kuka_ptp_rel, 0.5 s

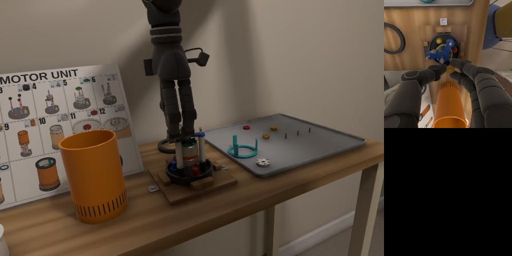R joints 95 21 -115 123 -69 -8 34, 549 -21 130, -1 -1 -100, -90 43 0, 6, tips 0 -14 175, 15 14 177, -15 14 177. Torso joints 879. Base. Camera 163 308 307, 68 -66 -32, -71 -70 -7

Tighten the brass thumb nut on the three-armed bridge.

GRIP(10.5)
SET_thumb({thumb_x 0.0, thumb_y -21.7, thumb_z 9.9})
SET_index({index_x 0.0, index_y 16.9, index_z 6.5})
SET_middle({middle_x 0.0, middle_y 17.1, middle_z 5.7})
